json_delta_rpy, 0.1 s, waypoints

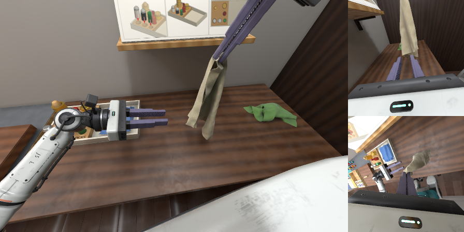R 377 -212 1187, 16 38 -91, -62 -68 -40, 2. L 424 -80 974, -8 -97 -22, -100 9 0, 31. Base. Head -19 49. Camera 144 -25 1303, 62 -21 -75, -32 -95 0

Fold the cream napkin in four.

{"right": {"position": {"x": 0.0, "y": 3.1, "z": -0.3}, "rotation": {"roll": 1.6, "pitch": 3.2, "yaw": -7.2}, "grip": 0.00}, "left": {"position": {"x": 1.9, "y": 1.4, "z": -0.6}, "rotation": {"roll": 0.4, "pitch": -0.1, "yaw": 0.0}}, "base": {"forward": -0.1, "left": 0.0, "turn_left": 0.0}, "head": {"pan": 0.1, "tilt": 0.0}}
